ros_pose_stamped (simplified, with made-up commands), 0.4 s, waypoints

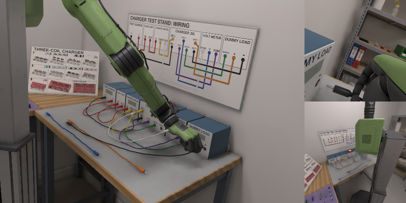R 92 -692 42, -4 -38 -92, -66 -69 31, 0, tips 18 37 106, 19 52 108, 7 45 64, -10 43 57. Base. Camera -849 -571 536, 95 7 -31, 10 -99 11
pose: {position: {x: 0.0920, y: -0.6921, z: 0.0421}, orientation: {x: 0.917, y: -0.348, z: 0.050, w: 0.189}}
gripper: {position: 0.0000}
thumb: {thumb_x: 0.0179, thumb_y: 0.0374, thumb_z: 0.1057}
index: {index_x: 0.0195, index_y: 0.0521, index_z: 0.1083}
middle: {middle_x: 0.0066, middle_y: 0.0446, middle_z: 0.0638}
ring: {ring_x: -0.0098, ring_y: 0.0428, ring_z: 0.0570}
base: {forward: 0.0000, left: 0.0000, turn_left: 0.000}

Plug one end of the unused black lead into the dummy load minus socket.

pose: {position: {x: 0.0996, y: -0.7017, z: 0.0343}, orientation: {x: 0.919, y: -0.349, z: 0.048, w: 0.179}}
thumb: {thumb_x: 0.0178, thumb_y: 0.0408, thumb_z: 0.1048}
index: {index_x: 0.0200, index_y: 0.0481, index_z: 0.1062}
middle: {middle_x: 0.0069, middle_y: 0.0446, middle_z: 0.0635}
ring: {ring_x: -0.0098, ring_y: 0.0428, ring_z: 0.0555}
